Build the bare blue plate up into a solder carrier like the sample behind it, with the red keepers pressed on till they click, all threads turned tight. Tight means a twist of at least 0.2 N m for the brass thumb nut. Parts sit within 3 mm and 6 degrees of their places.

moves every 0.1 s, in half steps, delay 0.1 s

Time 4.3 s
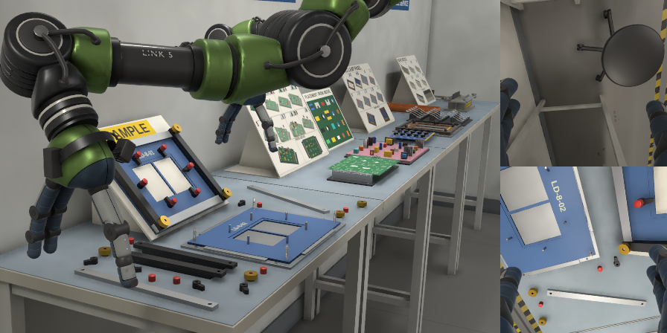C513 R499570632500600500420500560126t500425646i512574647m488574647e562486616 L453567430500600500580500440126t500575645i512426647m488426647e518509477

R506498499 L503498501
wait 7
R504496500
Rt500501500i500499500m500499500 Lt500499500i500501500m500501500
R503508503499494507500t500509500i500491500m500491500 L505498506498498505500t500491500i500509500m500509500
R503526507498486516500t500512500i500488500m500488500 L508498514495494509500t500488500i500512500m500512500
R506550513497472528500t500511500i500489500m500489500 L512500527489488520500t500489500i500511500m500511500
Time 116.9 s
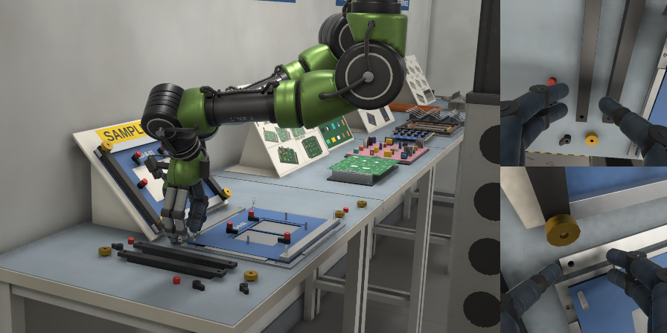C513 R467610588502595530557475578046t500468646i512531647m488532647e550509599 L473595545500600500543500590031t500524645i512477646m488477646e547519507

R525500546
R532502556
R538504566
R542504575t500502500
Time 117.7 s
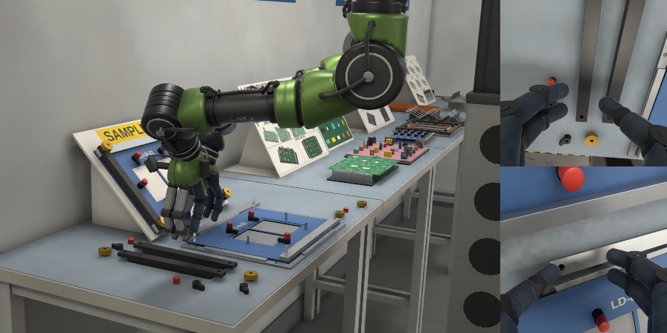C513 R476609606501596529557476579048t500466646i512531647m488532647e563515606 L473595545500600500543500590031t500524645i512477646m488477646e547519507

R547504586
R547504586
R546504583t500503500
R543504577
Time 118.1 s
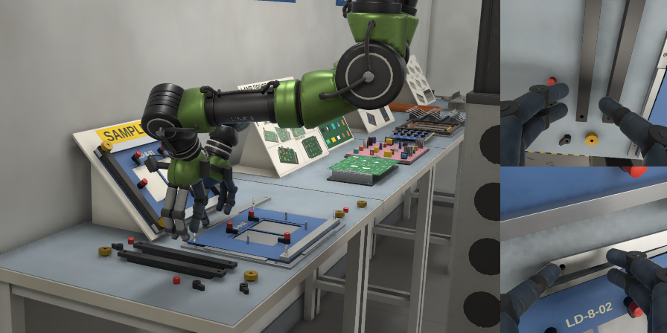C513 R483609620501596529557476579047t500467645i512531647m488532647e571517609 L473595545500600500543500590031t500524645i512477646m488477646e547519507

R539504568
R534504561
R528504549
R523504538
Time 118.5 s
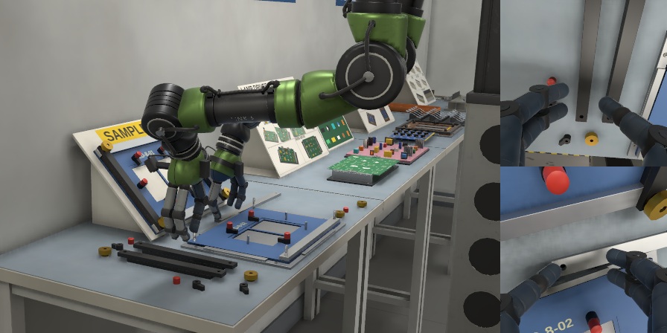C513 R488609631501596529557476579046t500468646i512531647m488532647e575518611 L473595545500600500543500590031t500524645i512477646m488477646e546519507

R516504526
R513504520t500502500
hold
hold
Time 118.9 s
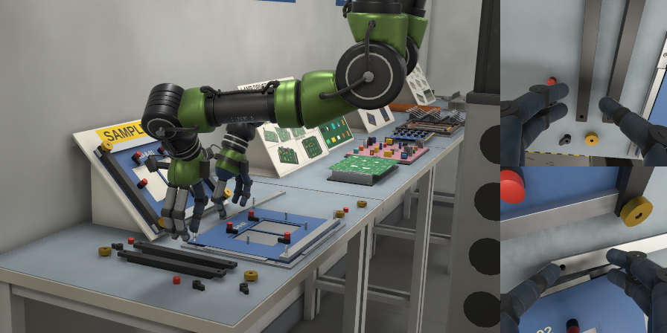C513 R491609636501596529557476579047t500467646i512531647m488532647e576518612 L473595545500600500543500590031t500524645i512477646m488477646e546519507

hold
hold
R505498502
R504490500
R503474497502500499500
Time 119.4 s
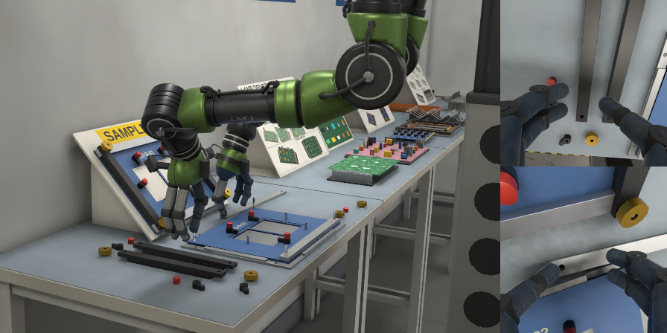C513 R491609636501596529557475579047t500467646i512531647m488532647e577518612 L473595545500600500543500590031t500524645i512477646m488477646e546519507

R503456492
R509442490t500500499
R515440489t500499500
R516446491
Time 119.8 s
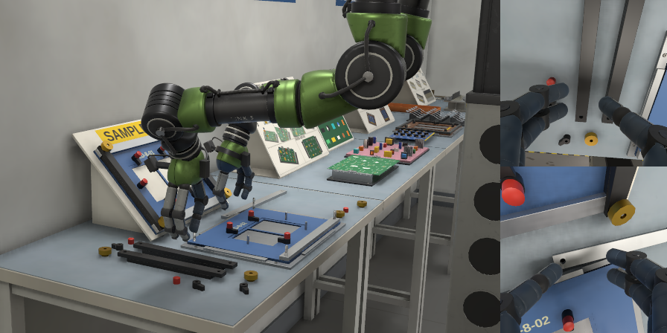C513 R492604636502596529557475578045t500469645i512531647m488532647e580518611 L473595545500600500543500590031t500524645i512477646m488477646e547519507

R516460493
R511474495t500499500
hold
hold
